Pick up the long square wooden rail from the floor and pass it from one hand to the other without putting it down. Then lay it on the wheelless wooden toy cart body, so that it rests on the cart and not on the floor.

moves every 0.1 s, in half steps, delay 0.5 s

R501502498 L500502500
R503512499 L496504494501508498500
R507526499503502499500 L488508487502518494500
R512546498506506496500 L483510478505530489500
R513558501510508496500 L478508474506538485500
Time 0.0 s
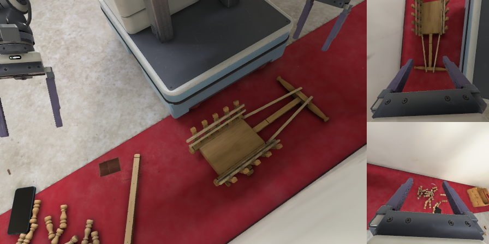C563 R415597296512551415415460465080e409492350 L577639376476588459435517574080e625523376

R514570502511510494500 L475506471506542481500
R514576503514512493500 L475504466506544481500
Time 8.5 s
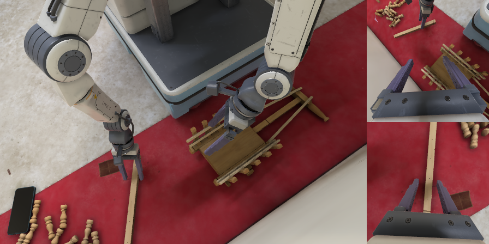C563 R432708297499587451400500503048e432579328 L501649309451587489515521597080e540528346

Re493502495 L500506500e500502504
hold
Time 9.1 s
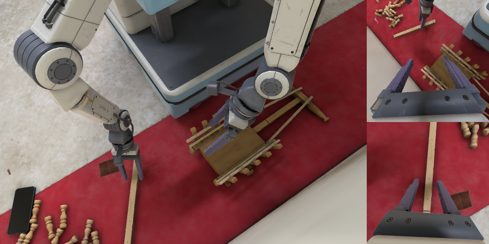C563 R432708297499587451400500503048e429580324 L501649309451587489515521597080e540529348

R500518496
R497532490
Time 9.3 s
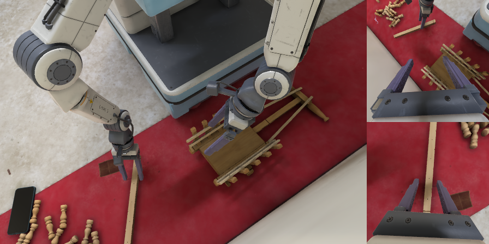C563 R432708297499587451400500503048e428580323 L500649309451587489515521597080e540529348

R497542486
R495542485499498502500
R495536487
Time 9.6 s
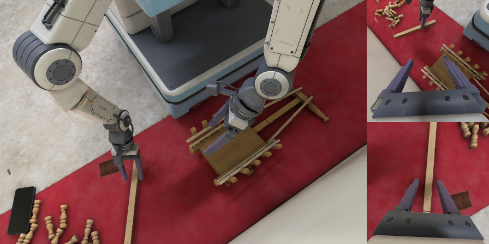C563 R432708297499587451400500503048e428580323 L500649309451587489515521597080e540529348

R496528490
R499518493
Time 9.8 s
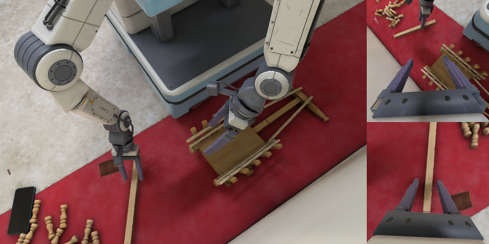C563 R432709297499587451400500503048e428580323 L500649309451587489515521597080e540529348

hold
R500506500
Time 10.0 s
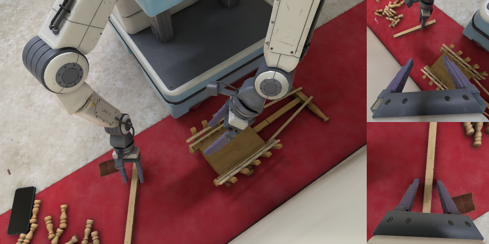C563 R432712296499587451400500503048e430583324 L500649309451587489515521597080e540529348

R500504500500500500460
R500504500500500500460
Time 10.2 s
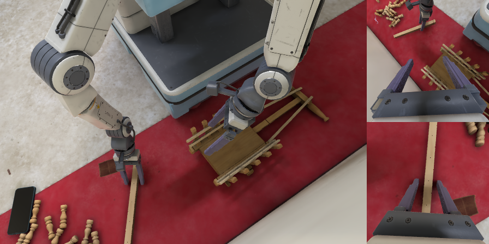C563 R431715294499587450400500502048e431586325 L500649309451587489515521597080e540529348

R500502500500500500460
hold
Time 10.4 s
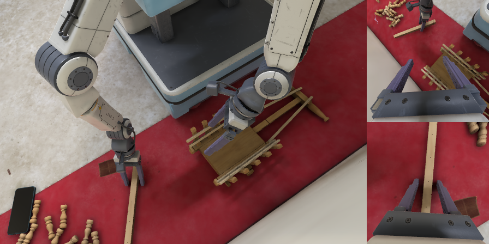C563 R431716294499587450400500502048e432588325 L500649309451587489515521597080e540529348

hold
hold
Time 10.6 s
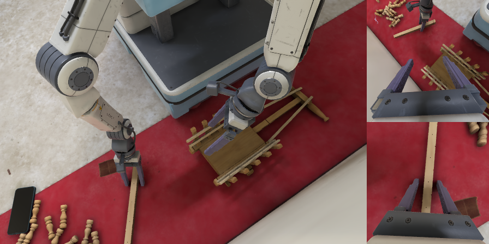C563 R431717294499587450400500502048e432588325 L500649309451587489515521597080e540529348

R500476500500498500500
R504448502500494500500
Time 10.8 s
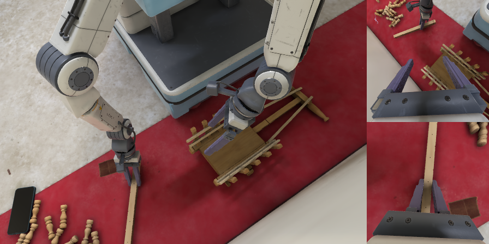C563 R431717294499587450400500502021e432588326 L500649309451587489515521597080e540529348

R514414503499484502500
R528398511498472504500
R537392515496462505500
R543398517494456504500
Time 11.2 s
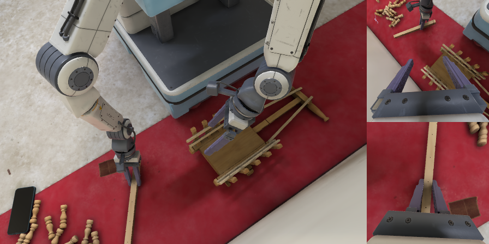C563 R431717294499587450400500502021e432588326 L500649309451587489515521597080e540529348

R544410518494454504500
R543422517496454505500
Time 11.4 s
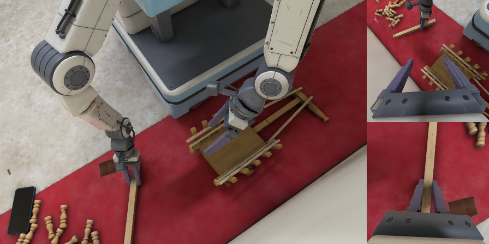C563 R431713294499587450400500501021e431585324 L500649309451587489515521597080e540529348

R543436517496454505500
R541446517496454505500
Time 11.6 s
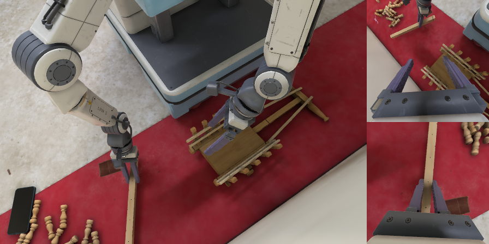C563 R433705295502587450400499494021e428577322 L500649309451587489515521597080e540529348

R540456518494452504500
R538462518494452504500
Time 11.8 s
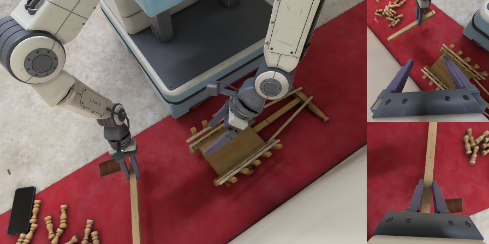C563 R437695296507586450402497482021e425568321 L500649309451587489515521597080e540529348

R536470517496454505500
R536474517496454505500
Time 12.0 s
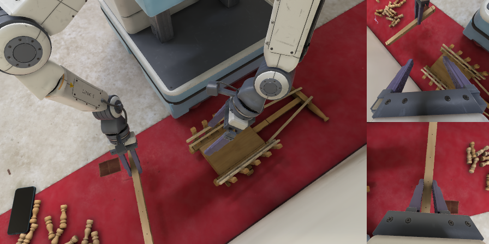C563 R440688298512585450405495469021e424562320 L500649309451587489515521597080e540529348

R536478517495454507500
R538480518496454505500
